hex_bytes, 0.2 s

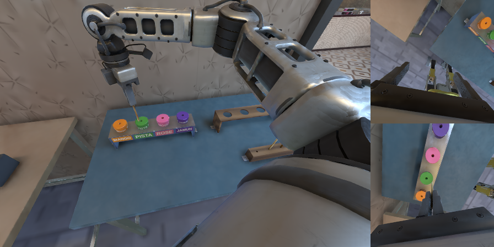R -180 262 361, 1 100 -1, 66 -1 -76, 5. L -336 142 71, 0 100 0, 82 0 58, 110. Base. Head -35 46. Camera 493, 0 72 70, 100 0 0

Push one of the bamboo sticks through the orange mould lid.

6A86507F0800800800FFF800800800800800800000800800800800800
